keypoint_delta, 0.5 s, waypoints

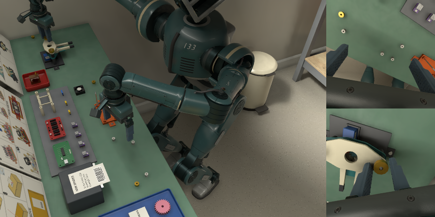R -520 931 1344, 1 100 3, -81 -1 58, 31. L -130 848 736, 0 100 0, -66 0 75, 110. Base. Camera 1839, 1 72 69, 100 -2 0

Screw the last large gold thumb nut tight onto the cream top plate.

R500501500511499546487501456 L500500500 B500500500
